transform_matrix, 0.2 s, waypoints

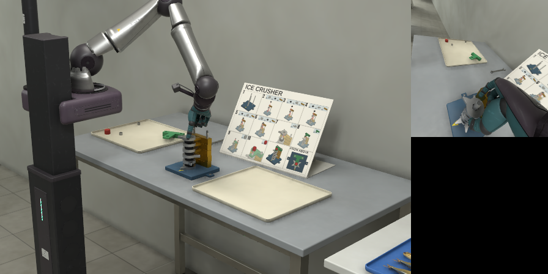R 319 -250 150, -19 20 -96, 75 66 -1, 35, tips 15 12 124, 14 80 125, 6 45 64, -10 42 57, -22 41 51. Base. Camera -1142 -1862 813, 66 69 -30, 72 -69 0
matrix: -0.637 0.748 -0.185 0.319 0.721 0.663 0.200 -0.250 0.273 -0.006 -0.962 0.150; gripper: 0.035; thumb: 0.015 0.012 0.124; index: 0.014 0.080 0.125; middle: 0.006 0.045 0.064; ring: -0.010 0.042 0.057; little: -0.022 0.041 0.051
base: 0.000 0.000 0.000

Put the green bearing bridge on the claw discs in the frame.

matrix: -0.637 0.748 -0.186 0.319 0.721 0.663 0.201 -0.250 0.274 -0.006 -0.962 0.178; gripper: 0.038; thumb: 0.015 0.011 0.124; index: 0.014 0.082 0.125; middle: 0.006 0.044 0.070; ring: -0.010 0.041 0.060; little: -0.022 0.039 0.056
